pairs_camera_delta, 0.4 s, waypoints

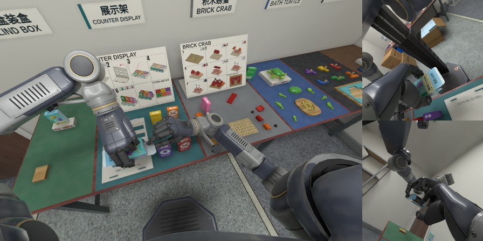R -89 76 444, -87 49 7, -32 -45 -83, 10, tips 15 29 124, 15 64 126, 6 44 75, -10 40 66, -21 39 60. L -161 93 405, 9 58 81, -38 -73 57, 51, tips 15 -13 124, 23 -79 125, 6 -80 126, -10 -43 56, -22 -42 51. Base. Camera 614, 0 -59 -81

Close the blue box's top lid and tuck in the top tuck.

R: position x=+1 y=+3 z=-4 rotation rx=+0.1 ry=+0.0 rz=+0.1 grip=-8 thumb thumb_x=+0 thumb_y=+5 thumb_z=+0 index index_x=+0 index_y=-5 index_z=+0 middle middle_x=+0 middle_y=+0 middle_z=+0 ring ring_x=+0 ring_y=-1 ring_z=-1 little little_x=+0 little_y=+0 little_z=+0 | L: position x=-1 y=+0 z=+0 rotation rx=+0.4 ry=+0.2 rz=+0.1 grip=-15 thumb thumb_x=+1 thumb_y=-17 thumb_z=-2 index index_x=-1 index_y=+8 index_z=-1 middle middle_x=+0 middle_y=+7 middle_z=-1 ring ring_x=+0 ring_y=+1 ring_z=+0 little little_x=+0 little_y=+0 little_z=+0 | base forward=+0 left=+0 turn_left=+0.0
